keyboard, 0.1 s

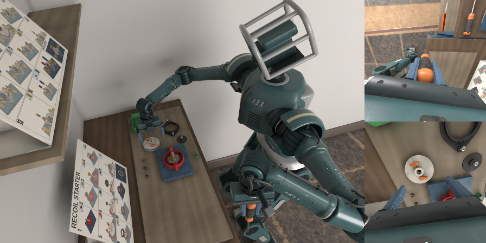R -245 944 945, 0 100 0, 97 0 25, 102. L 132 747 408, 2 100 -3, -100 2 -4, 29. Base. Camera 1030, -6 67 74, 100 10 0

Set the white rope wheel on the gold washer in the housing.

R> a4 f3 w5 L> x28
